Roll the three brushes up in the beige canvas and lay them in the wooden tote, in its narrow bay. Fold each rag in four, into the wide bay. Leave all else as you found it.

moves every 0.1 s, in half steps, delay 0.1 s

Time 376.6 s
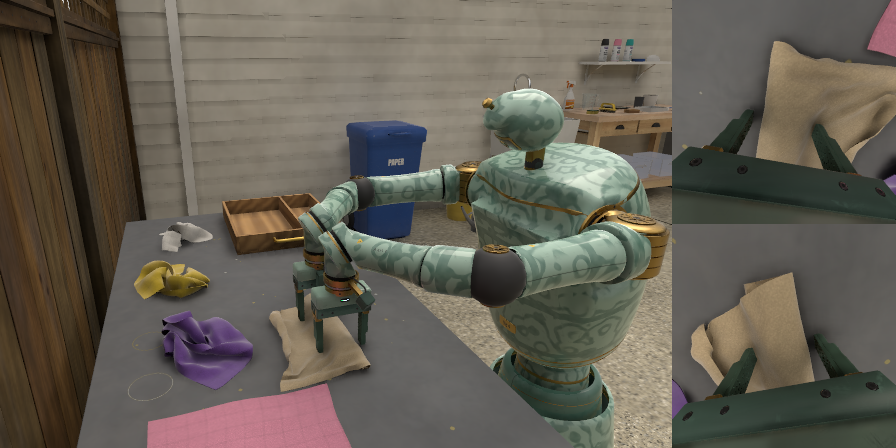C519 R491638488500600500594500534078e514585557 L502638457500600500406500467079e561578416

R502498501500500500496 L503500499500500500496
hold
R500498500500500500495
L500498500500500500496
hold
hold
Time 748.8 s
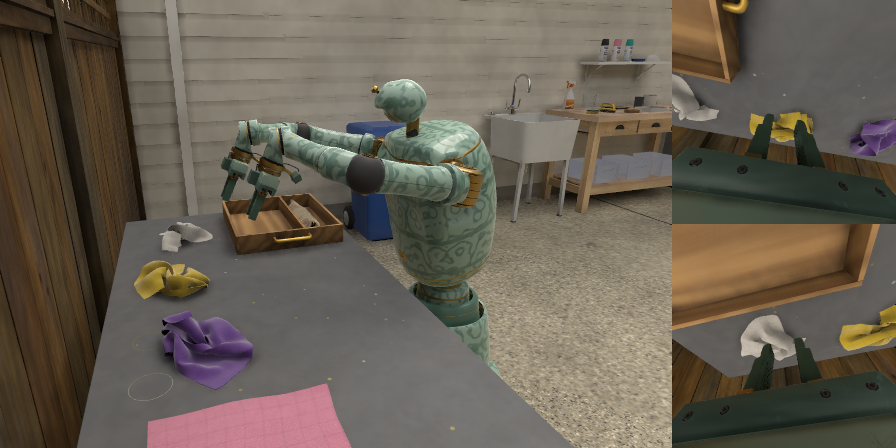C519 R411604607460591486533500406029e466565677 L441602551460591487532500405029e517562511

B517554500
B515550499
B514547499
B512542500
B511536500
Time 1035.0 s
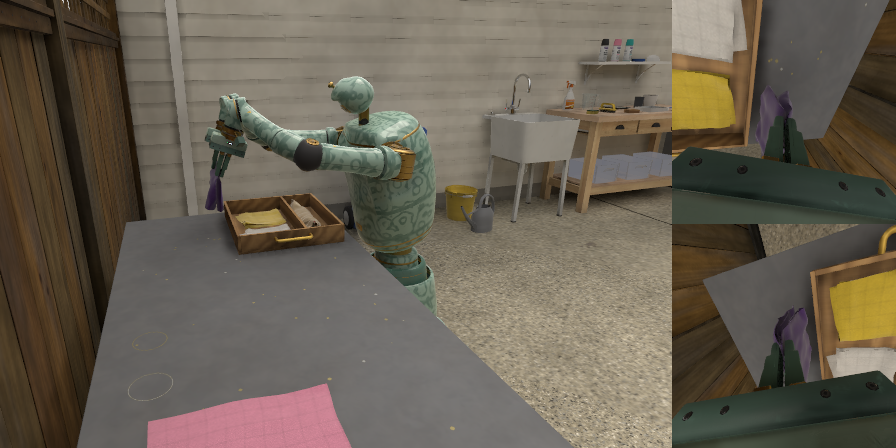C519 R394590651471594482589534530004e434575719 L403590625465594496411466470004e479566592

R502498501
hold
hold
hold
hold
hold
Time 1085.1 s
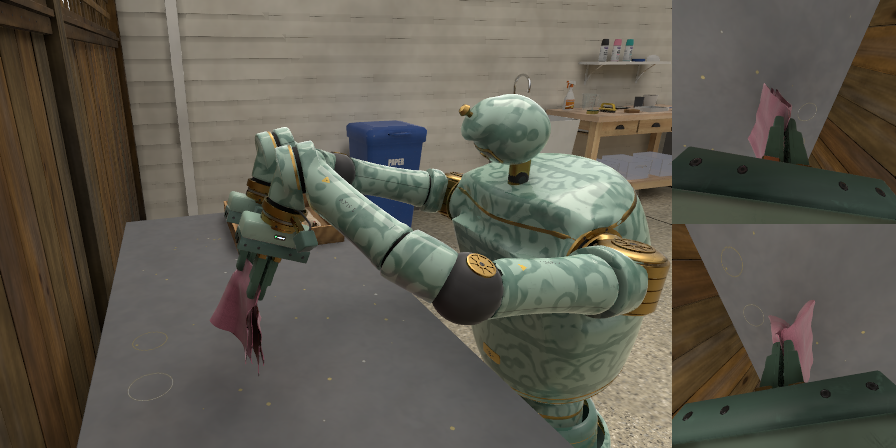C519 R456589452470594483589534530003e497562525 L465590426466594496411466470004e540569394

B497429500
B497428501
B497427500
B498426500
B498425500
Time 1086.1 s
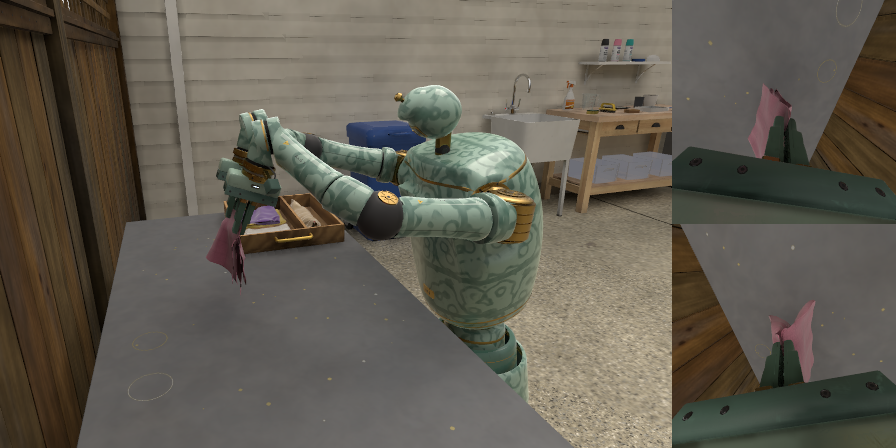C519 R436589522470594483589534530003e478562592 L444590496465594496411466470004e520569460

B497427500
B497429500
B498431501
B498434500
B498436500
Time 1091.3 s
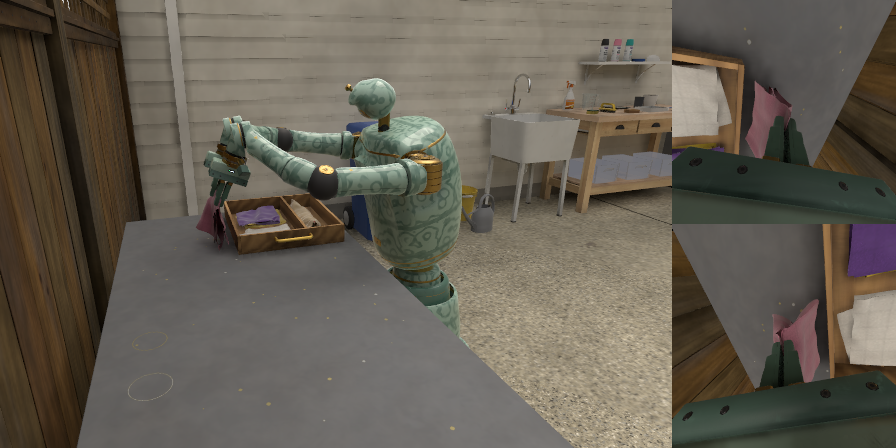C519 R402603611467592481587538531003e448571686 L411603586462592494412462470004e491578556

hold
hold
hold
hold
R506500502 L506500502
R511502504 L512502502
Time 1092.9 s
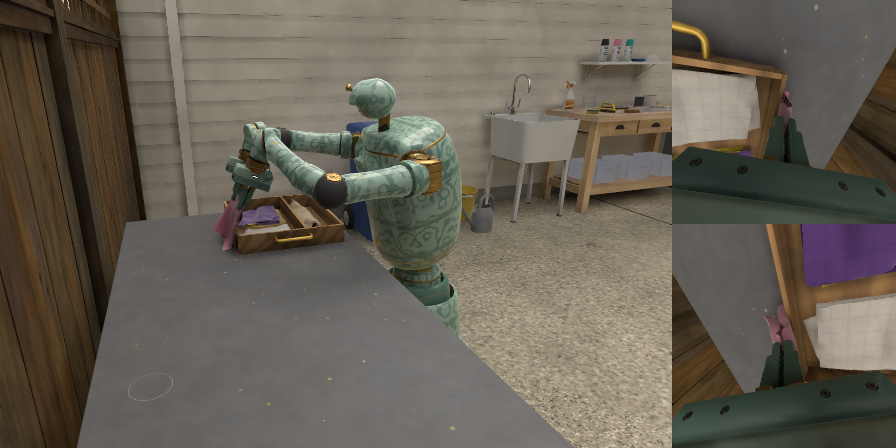C519 R419608617466592481587538531003e446573698 L427609591462592494413462469004e496581546

R534522513499500502500 L534522511499500502500
R533524510499500504500 L533522510499500504500
R533524510 L533524510499500504500
R533522510499500504500 L533524510499500504500
R533522510500500504500 L533522510499500504500
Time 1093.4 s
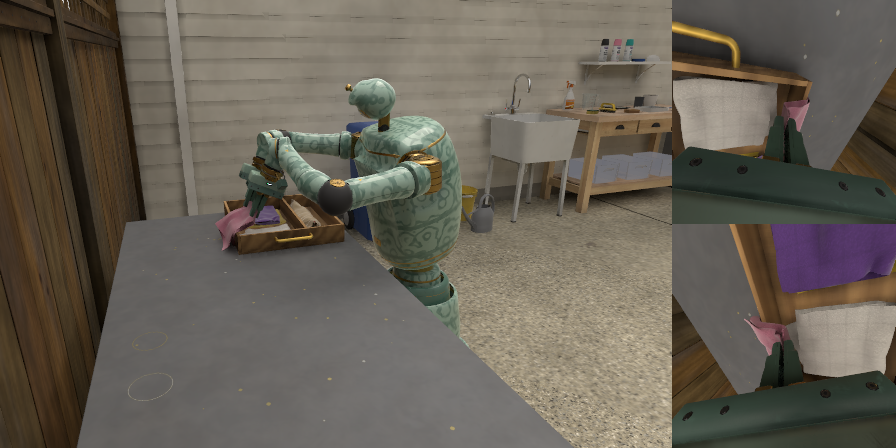C519 R428615620463591479586541530003e446576704 L437616595459591493414458470004e500585541

R533524510500500504500 L533522510499500504500
R530520511499500504500 L531518509499500504500
R528518511499500504500 L528518511499500504500
R526514510499500504500 L526514510499500504500
R527512508500500504500 L527514508499500504500e504512495
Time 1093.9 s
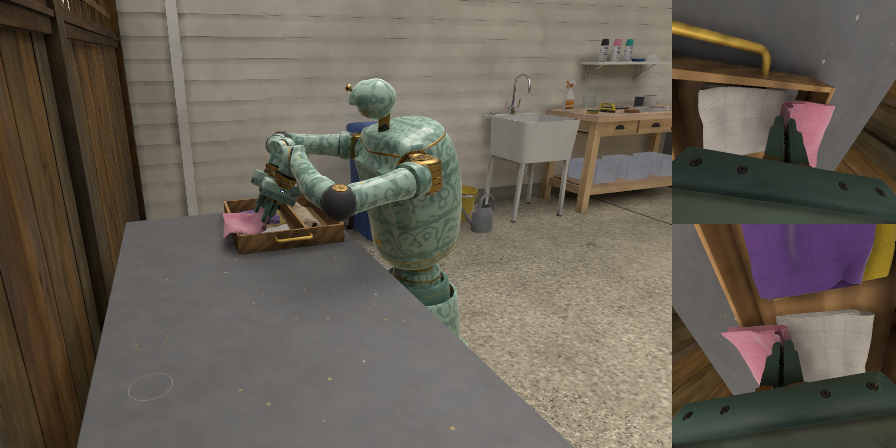C519 R435620623460589478584545529003e446577706 L444621597455589492416455470004e501587540

R527510508500500504500 L527512508499500504500e503512497
R527512508499500504500 L525512507499500504500
R524512509499500504500 L525510507499500504500
R524512509499500504500 L525512507499500504500
R523512507499500504500 L523512507499500504500
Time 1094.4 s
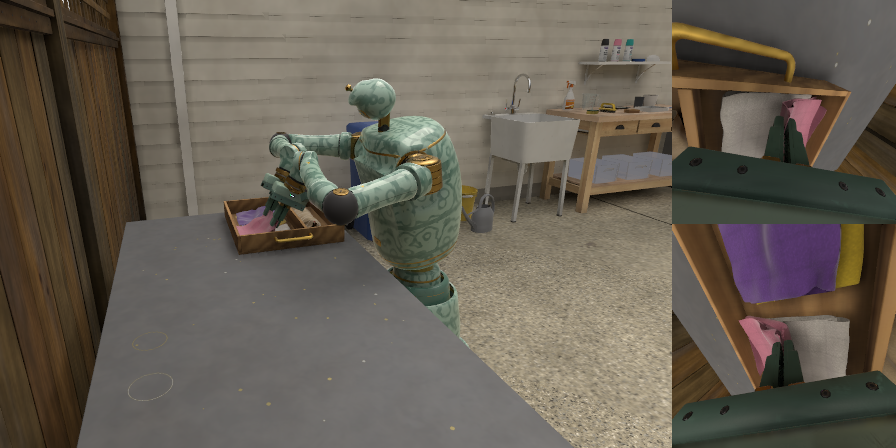C519 R442624625456587477582549529003e446579707 L451625600452587491418451471004e503589538

R521514506 L521512508
R519514507501500503500 L521512508499500502500
R519512507 L519512507
R517510506499500502500 L518512504499500502500
R515510506 L514510503
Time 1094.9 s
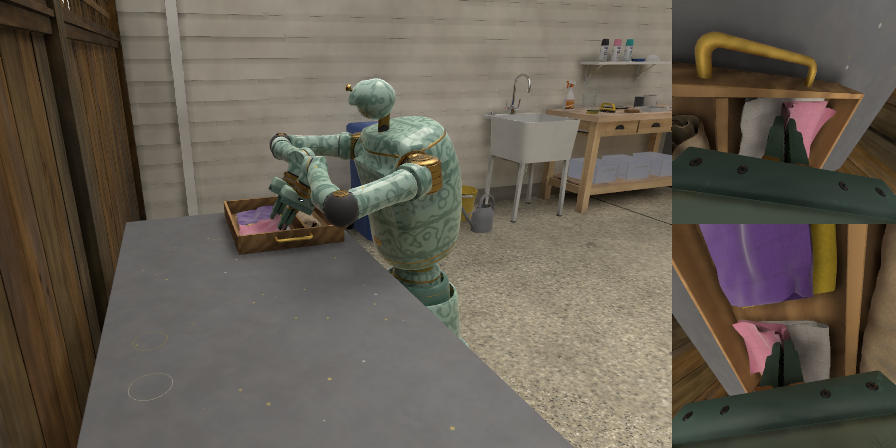C519 R446627627455586477581551529003e446579707 L455628601450586490419449471004e503590538

R511508504 L509508504
R506504502 L507504503
hold
R502500501
hold
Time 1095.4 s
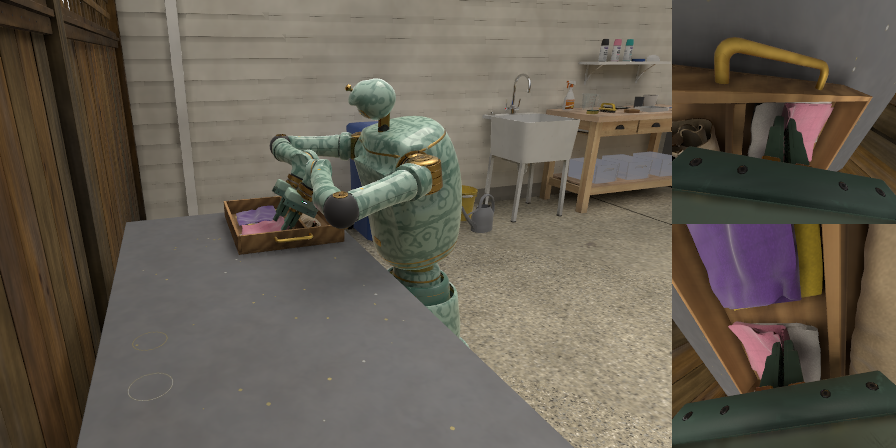C519 R449629628454586477581551528003e446580707 L458630602450586490419449471004e503591538

hold
R502498501499500502510 L500498500499500502510
R502498501499500502506 L500498500499500502505
hold
L502500501
hold
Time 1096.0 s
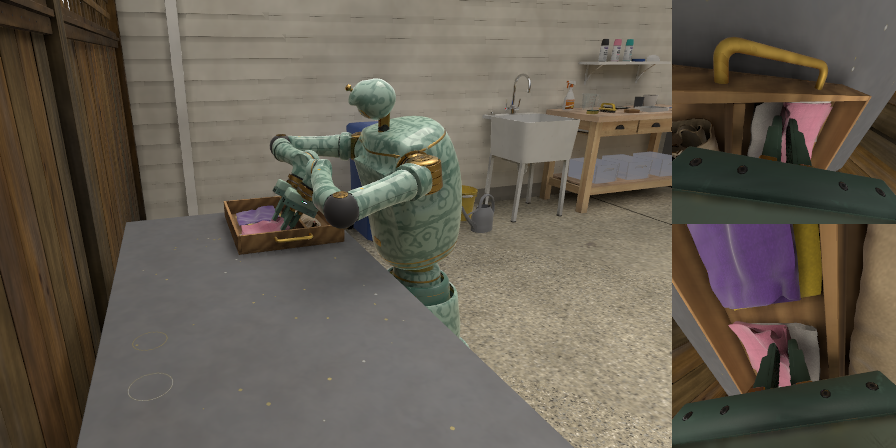C519 R449629628454585476581552528013e446580707 L457630602449585489419448472007e503591538

R500498500500500500497
hold
hold
R502500501500500500508 L502498501500500500507
hold
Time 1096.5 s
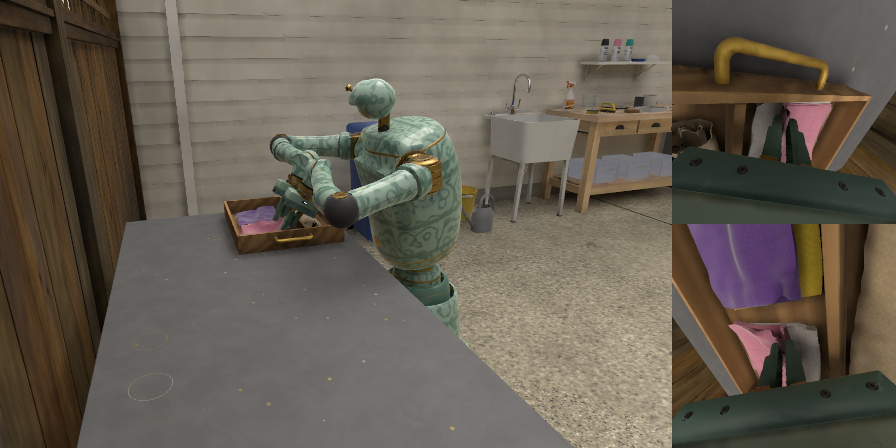C519 R449629628454585476581552528006e446580707 L458630602449585489419448472007e503591538

hold
hold
R500498500500500500507 L500498500500500500508
hold
hold
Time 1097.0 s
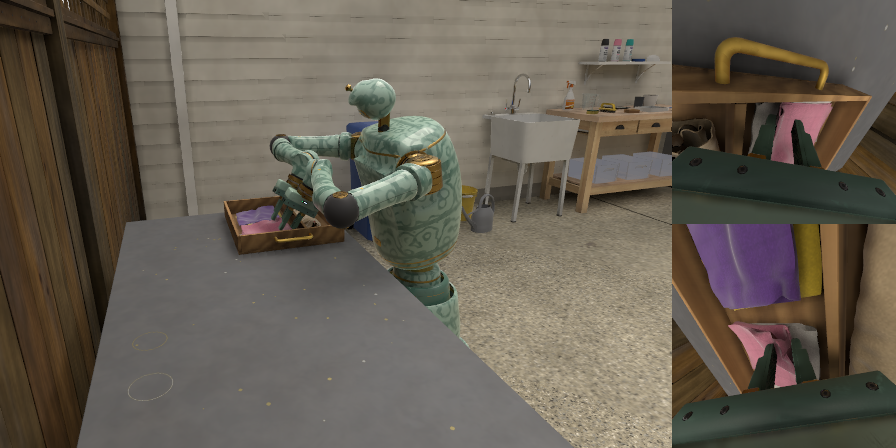C519 R449629628454585476581552528021e446580707 L458630602449586489419448472022e503591538

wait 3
R502496501 L502496501
R504492501 L502492501
R504484500501500498500 L504486501501500498500
R506480500 L506480500
R506474502501500496500 L506474500501500496500
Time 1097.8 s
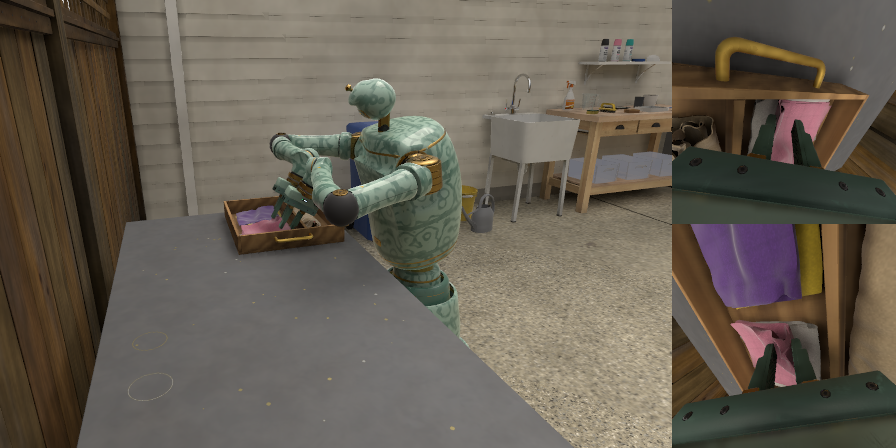C519 R449627628455586477581551528021e446578707 L458627602450586490419449471022e503589538

R506468502501500496503 L506470500501500496500
R500462504502500494500 L503464497502500494500
R495458507502500494500 L501458492502500494504
R488450508504500491500 L497452486501500492500e505468493
R483444511504500489504 L493444480502500490505e507466492
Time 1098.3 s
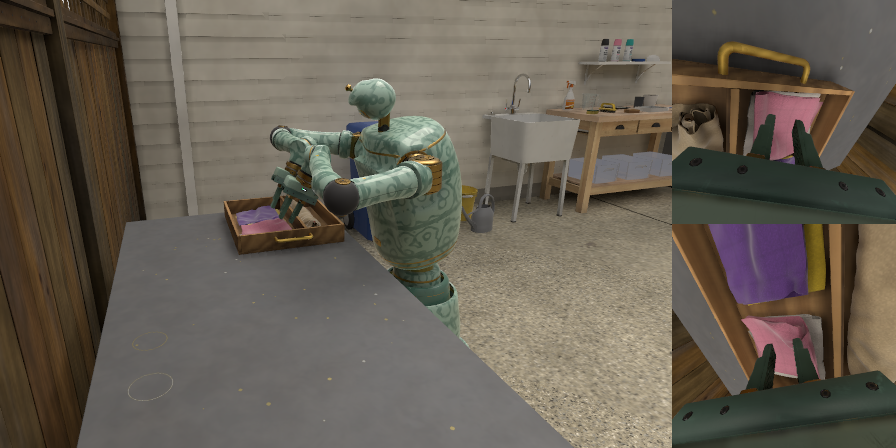C519 R449618629458588478584547529024e446572708 L459619601454588491417453471026e503582537

R478438513504500489500 L490440477502500488500
R475438514504500489503 L490438475505500487500
R478442513502500488500 L491442478504500489500
R483452511502500490500 L493452480504500491503
R486464508502500494500 L495466485502500494500
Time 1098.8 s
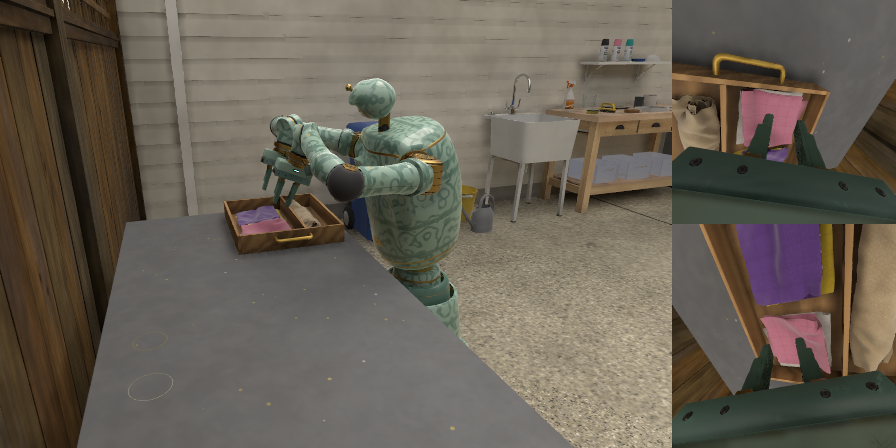C519 R443603632468593481588536531031e448564713 L456604595463593495412463469032e505572535

R491476507 L497476490501498496500
R497488503501500498500 L500488496
hold
L500500500
hold
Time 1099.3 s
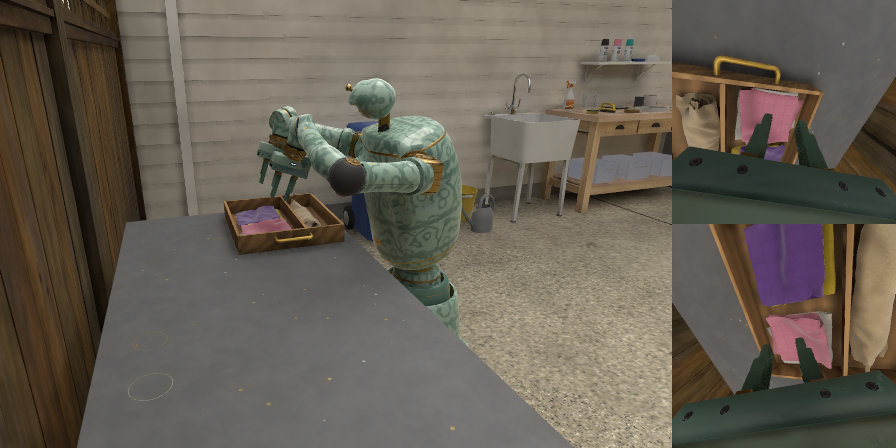C519 R442599633471594482589534531031e449561714 L455600593465594495412466468032e506569535

R502498501500500500504 L500498500500500500503
R498494506 L501494496
R496490511500500500510 L504490491498500499512
R492482521 L508482479
R491472529499500502513 L511474472500500500512
R487464536 L512464464
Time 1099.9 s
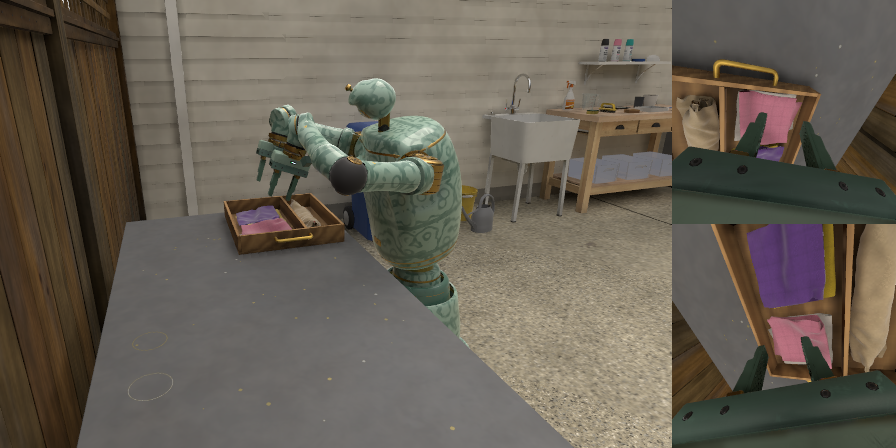C519 R441597635471594482589534531045e449560716 L456598591466594495411466469045e508567534

R484460541502500501513 L512460457500502500513
R484460543 L513460456e527490478
R484460543500500500513 L513460456498500499514
R484460543 L512460457
R484460543500500500513 L512460457500500500513
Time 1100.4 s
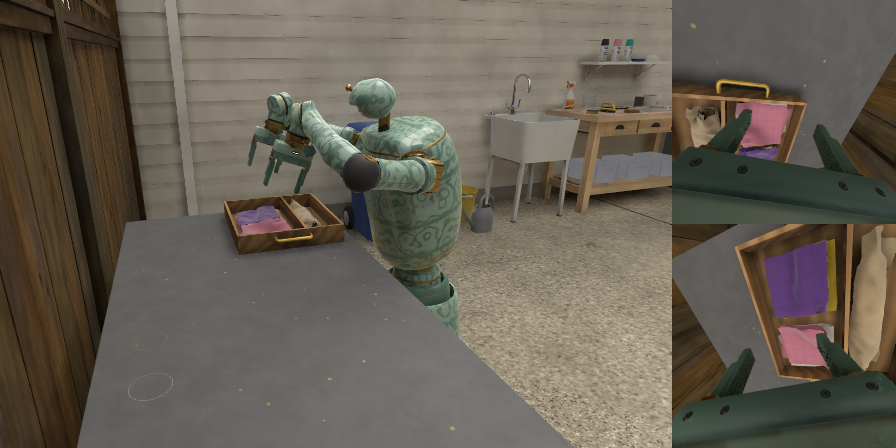C519 R436588645470594482589534531084e453557725 L459588580466594495411466469084e515564528

R484460543 L513460456
R484460541502502501509 L513460456500500500509
R486464537 L510464461
R487468534500500500504 L511468466498500499504
R491478524 L507478475
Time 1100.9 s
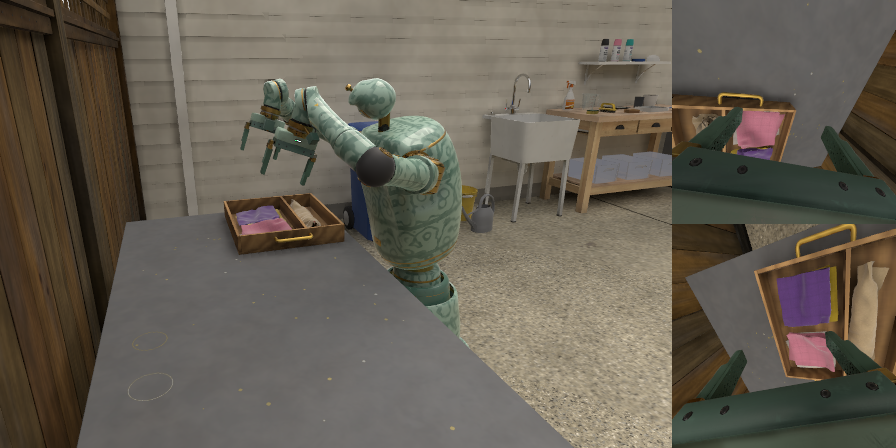C519 R432578656470594483589534531106e457554732 L462578569466594496411466470106e523560523

R496486518 L506486485
R499492508 L502492494
L501496498
hold
hold
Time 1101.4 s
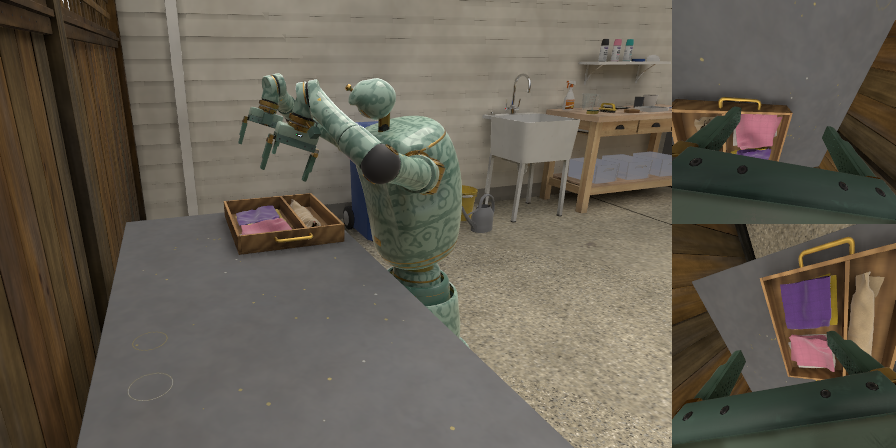C519 R430574660470594482589534531110e458553735 L463575566466594495411466470110e526558523

L502500501
hold
hold
hold
hold
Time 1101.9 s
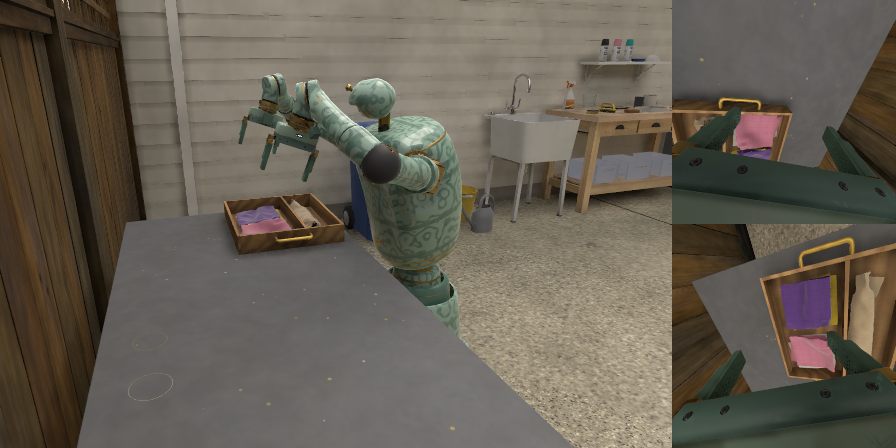C519 R430574660470594482589534531110e458553735 L463575566466594495411466470110e526558522

hold
hold
hold
hold
hold
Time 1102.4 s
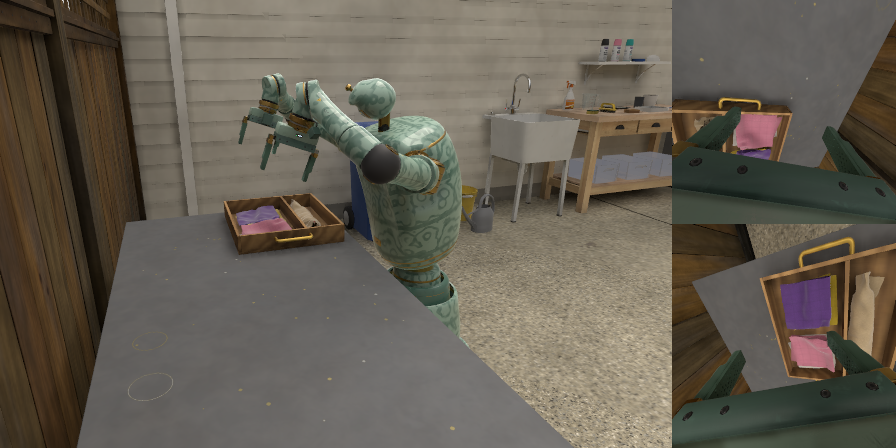C519 R430574660470594482589534531110e458553735 L463575565466594495411466470110e526558522

done
